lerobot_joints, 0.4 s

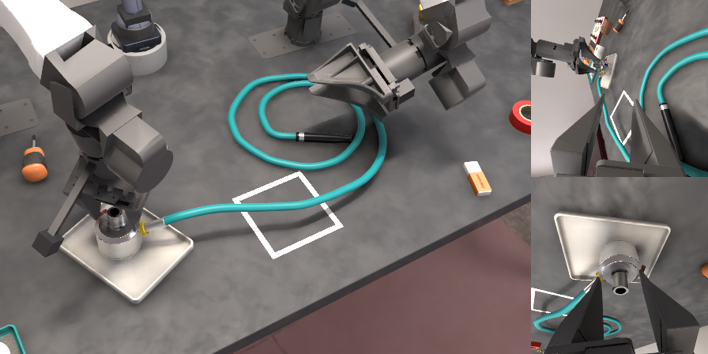R joints 24 16 98 71 76 -112, 367 -163 65, -17 18 -97, -70 -72 -1, 53. L joints -9 16 117 73 23 -14, 290 182 117, -3 -94 -35, -24 35 -91, 40. Camera 913 -264 800, -55 33 -77, 45 89 6
{"right_j1.pos": 24.0, "right_j2.pos": 16.0, "right_j3.pos": 97.9, "right_j4.pos": 71.0, "right_j5.pos": 76.5, "right_j6.pos": -112.4, "right_grip.pos": 71, "left_j1.pos": -9.1, "left_j2.pos": 16.3, "left_j3.pos": 117.3, "left_j4.pos": 72.8, "left_j5.pos": 23.0, "left_j6.pos": -13.8, "left_grip.pos": 54}

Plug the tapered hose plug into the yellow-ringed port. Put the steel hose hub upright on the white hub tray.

{"right_j1.pos": 23.6, "right_j2.pos": 15.8, "right_j3.pos": 96.3, "right_j4.pos": 72.6, "right_j5.pos": 76.5, "right_j6.pos": -112.5, "right_grip.pos": 71, "left_j1.pos": -9.1, "left_j2.pos": 14.6, "left_j3.pos": 118.2, "left_j4.pos": 69.5, "left_j5.pos": 24.3, "left_j6.pos": -9.3, "left_grip.pos": 54}
